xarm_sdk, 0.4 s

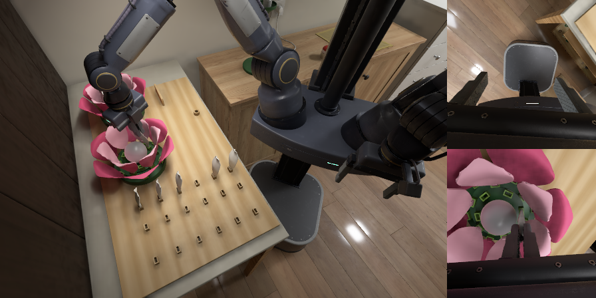R 342 -534 153, -9 2 -100, -98 19 9, 5. L 302 100 203, 0 0 -100, 0 -100 0, 100. Base. Camera 666 -121 684, -55 -22 -80, -39 92 2
right.set_servo_cartesian([341.5, -534.2, 152.8, 174.7, 0.4, -100.8])
right.set_gripper_position(42)
left.set_servo_cartesian([301.6, 100.4, 203.1, -179.9, 0.2, 0.1])
left.set_gripper_position(773)
base.move(0.0, 0.0, 0.0)

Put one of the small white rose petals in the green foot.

right.set_servo_cartesian([341.3, -534.3, 146.8, 174.7, 0.4, -100.8])
right.set_gripper_position(47)
left.set_servo_cartesian([301.8, 100.4, 203.1, -179.9, 0.2, 0.0])
base.move(-0.1, 0.0, 0.0)
